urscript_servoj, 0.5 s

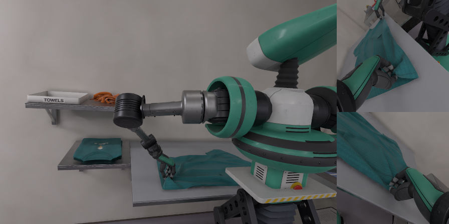R joints -58 35 7 136 -5 -33 41, 257 -279 841, 17 0 -99, 99 -1 17, 0, tips 15 45 121, 20 58 125, 3 59 124, -12 55 122, -27 56 109. L joints 71 77 -107 101 123 -44 -91, 336 287 843, 1 0 -100, -3 100 0, 1, tips 17 -42 122, 22 -59 125, 5 -58 125, -13 -54 122, -27 -56 109. Torso joints 353. Base. Camera -495 517 1354, 95 -24 -19, -23 -97 9
servoj([-1.0126, 0.6190, 0.1233, 2.3726, -0.0914, -0.5699, 0.7160]) # right
rq_move(255) # right
set_thumb([0.015, 0.045, 0.121]) # right
set_index([0.020, 0.058, 0.125]) # right
set_middle([0.003, 0.059, 0.124]) # right
set_ring([-0.012, 0.055, 0.122]) # right
set_little([-0.027, 0.056, 0.109]) # right
servoj([1.2369, 1.3380, -1.8671, 1.7696, 2.1484, -0.7639, -1.5832]) # left
rq_move(253) # left
set_thumb([0.017, -0.042, 0.122]) # left
set_index([0.022, -0.059, 0.125]) # left
set_middle([0.005, -0.058, 0.125]) # left
set_ring([-0.013, -0.054, 0.122]) # left
set_little([-0.027, -0.056, 0.109]) # left
set_torso([0.353])
set_base([0.000, 0.000, 0.0000])

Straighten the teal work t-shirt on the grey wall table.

servoj([-1.0090, 0.6366, 0.1394, 2.3921, -0.0691, -0.5917, 0.7166]) # right
set_thumb([0.019, 0.068, 0.109]) # right
set_index([0.020, 0.041, 0.118]) # right
set_middle([0.004, 0.052, 0.121]) # right
set_ring([-0.012, 0.054, 0.122]) # right
servoj([1.2486, 1.3556, -1.8555, 1.7866, 2.1424, -0.7658, -1.5661]) # left
rq_move(255) # left
set_thumb([0.020, -0.069, 0.108]) # left
set_index([0.020, -0.039, 0.118]) # left
set_middle([0.005, -0.049, 0.122]) # left
set_ring([-0.013, -0.051, 0.122]) # left
set_little([-0.027, -0.054, 0.109]) # left
set_base([0.000, 0.000, -0.0006])
